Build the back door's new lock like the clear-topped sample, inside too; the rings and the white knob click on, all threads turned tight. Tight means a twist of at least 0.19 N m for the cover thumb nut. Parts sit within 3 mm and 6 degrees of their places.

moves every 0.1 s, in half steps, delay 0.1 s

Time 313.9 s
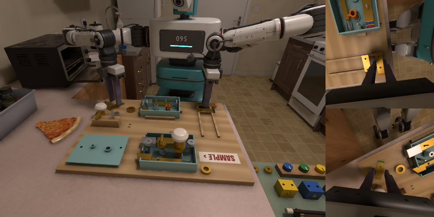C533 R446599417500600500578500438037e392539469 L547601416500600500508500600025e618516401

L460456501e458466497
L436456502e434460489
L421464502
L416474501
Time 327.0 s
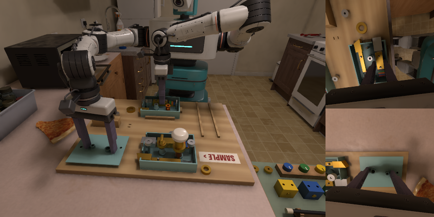C533 R450600347500600500402500522081e435535421 L498597417501600500507500600028e567510396

hold
R500500500500500500481
hold
hold
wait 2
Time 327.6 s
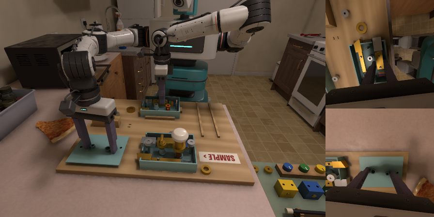C533 R450600347500600500402500522072e435535421 L498597417501600500507500600028e567510396

hold
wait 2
R500498500500500500490 L499486502
L504472495500496500500
L521468471500480500500
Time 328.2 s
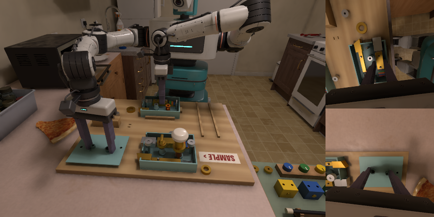C533 R450600347500600500402500522069e435535421 L498597417501600500507500600028e568510396

R500496500e500488503 L540476442500464500500
R502480501e499480504 L550484427500454500500
R506460508e496478505 L552488424500452500506e562490500
R521438525 L554492425498452499500
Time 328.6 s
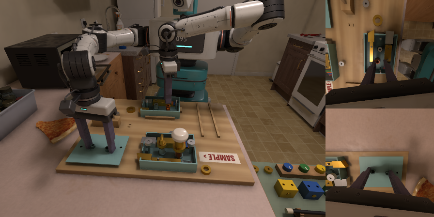C533 R450599347500600500402500522069e435533421 L505591407500600500483500599029e578508396

R536426545 L553492427498452499500
R549434563 L553494427500452500500
R558452574 L552496424500452500500
R563468580e470476524 L552498424498452499500e540500505
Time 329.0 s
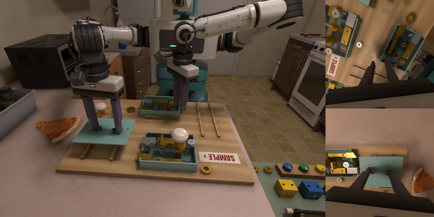C533 R457586356500600499403500522069e428526426 L517589390500600501449499586035e590508396

R566478583e477478522 L552500424498452499500e535498505
R568486584e484482516 L553500427498452499500
R569492586e491486511 L551504428500454500500
R569498586e494492508 L540508442500464500500
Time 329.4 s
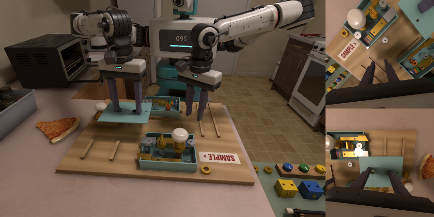C533 R471581373500600499403500522069e422521431 L528589374500600501421500562035e598509397

R568504584e500492503 L527510460498476499500
R568508584e507490498 L514508480498488499500
R568512584e514492493
R563518578e520496488
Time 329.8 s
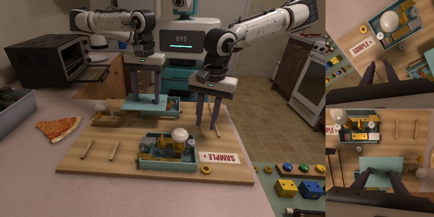C533 R486582392500600499403500522069e422519432 L535591364500600501411500545035e601510396

R555522569e520498488
R539520547e517500488
R522518526e510506490
R511512512e504504495
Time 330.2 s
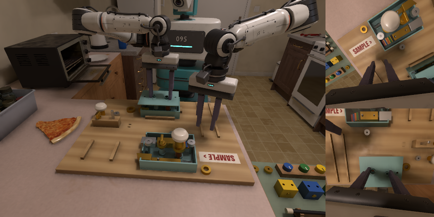C533 R497587406500600499403500522069e426519429 L535591364500600501411500545035e601510396

hold
hold
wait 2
R500500500
R500504500
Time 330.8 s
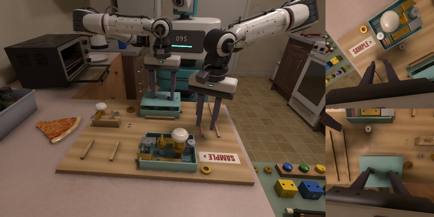C533 R499588408500600500403500522069e426519429 L535591364500600501411500545035e601510396

R500510500
R500510500
R500510500
R500510500
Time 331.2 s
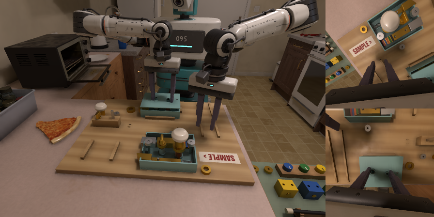C533 R499591407500600500403500522069e426520428 L535591364500600501411500545035e601510396

R500512500
R500510500
R499506502
hold
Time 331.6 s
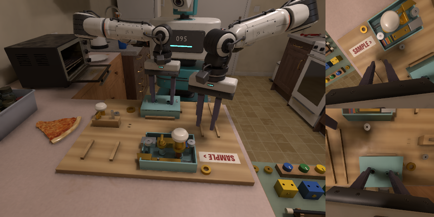C533 R499593407500600500402500522069e426522428 L535591364500600501411500545035e601510396

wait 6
R500500500500500500510
R500500500500500500507
hold
hold
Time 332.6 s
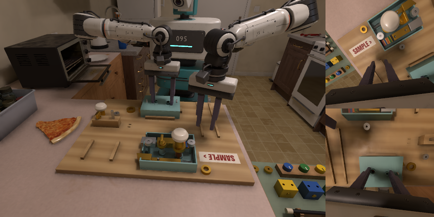C533 R498594408500600500402500522075e426522428 L535591364500600501411500545035e601510396

hold
hold
hold
hold
R499486502 L489494501
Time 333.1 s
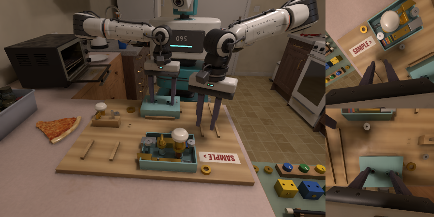C533 R498594408500600500402500522076e426522428 L535591364500600501411500545035e601510396

R493472499500496500500 L472488503
R467464493500478500500 L445490504
R438464488500460500500 L421498505
R419478485500450500500 L407508506e417504491
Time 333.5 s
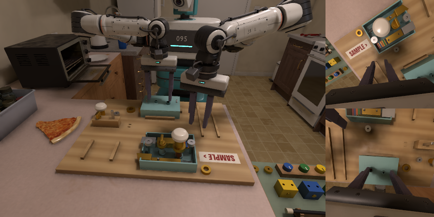C533 R494588407500600500401500511076e424521430 L526590365500600501411500545035e596510395

R415494484500446500460 L407512506e416506495
R413506483502444501460 L428514506
R414512481500444503460 L452514502499500502500
R416518483499444502471e458518545 L477510499
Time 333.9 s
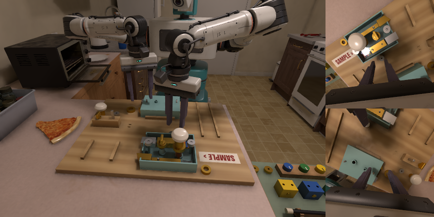C533 R475587403500600500404500471053e411525439 L509592366501600501411500545035e578512394

R416522483500444500500 L492502501
R419530482500446500500
R427538484499452502500
R446540490499464502500
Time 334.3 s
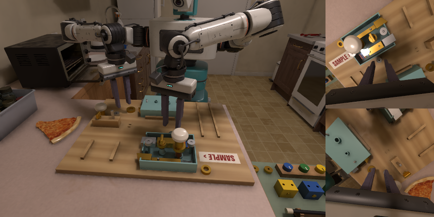C533 R457593399501600500424501436034e402530449 L507593366500600500411500545035e575513394

R468534495500478503500 L501500498
R485520496
hold
hold
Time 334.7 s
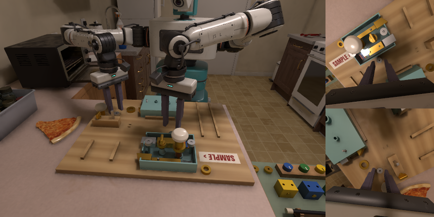C533 R451599398500600500433500426034e399534453 L507593366500600500411500545035e576513394

hold
hold
L501500498500484500500
L501502498500472500500
L501510498498480499500
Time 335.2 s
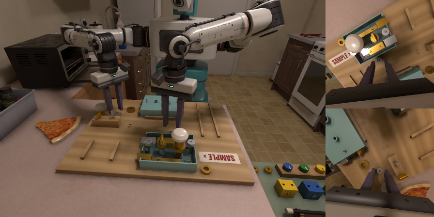C533 R451598398500600500433500426034e399534453 L507593366500600500407500538035e576513394

L500520500
L500526500500500500500
L500528500e500506497
L500528500
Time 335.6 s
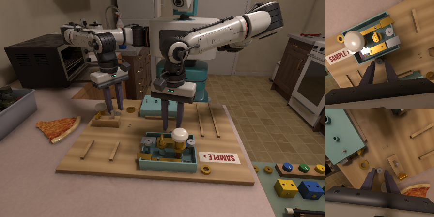C533 R451598398500600500433500426034e399534453 L507597366500600500405500533035e575514393

L499528502
L500522500
L500512500
hold
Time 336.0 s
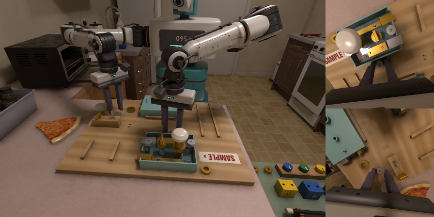C533 R451598398500600500433500426034e399534453 L507602366500600500406500533035e575516393

hold
L500500500500500500482
hold
hold
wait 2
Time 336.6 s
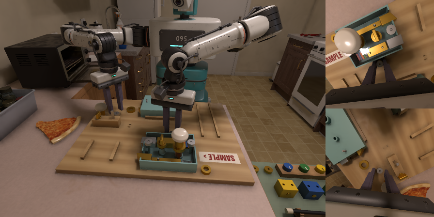C533 R451598398500600500433500426034e399534453 L507603366500600500406500533023e575517392

hold
L500500500500500500493
L500500500500500500504
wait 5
L502484507500494500500
L505466519500484500500
L511456540500462500500
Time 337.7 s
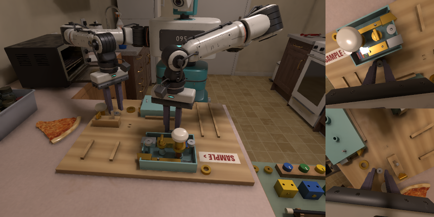C533 R451598398500600500433500426034e399534453 L507601367500600500404500530023e575516393

L518456564500444500500e526444522
L520462576500434500500e526438529
L521468582503428500500e524442530
L521476582503426500500e520446532
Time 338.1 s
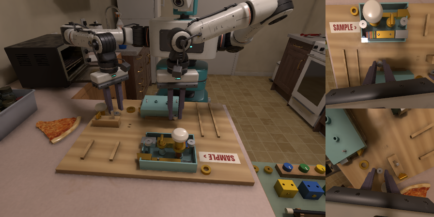C533 R451598398500600500433500426034e399534453 L510593379500600499400500494023e580505397

R500500500 L521480582503426500500e516446537
R500500500500498500500 L521484585501424498500e512448539
L521490582501426498500e508450540
R500500500 L516498562500444500500
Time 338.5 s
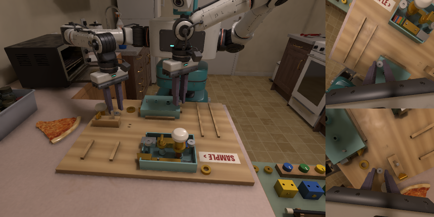C533 R451598398500600500434500425034e399534453 L515588399500600499423500436023e584493405

L509506539502466501500
L504506517503484500500
hold
L500500500
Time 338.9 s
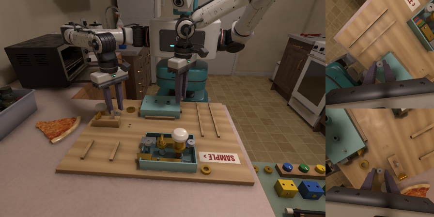C533 R451598398500600500434500425034e399534453 L517588406500600500439500421023e584487410

L500500500500500500500
L499500502
L491500508
L483500514
L483500512
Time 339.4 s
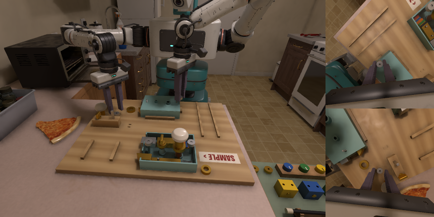C533 R451598398500600500434500425034e399534453 L517588407500600500439500421023e583487410

L488502508
L493504505
L499506502
L500508500
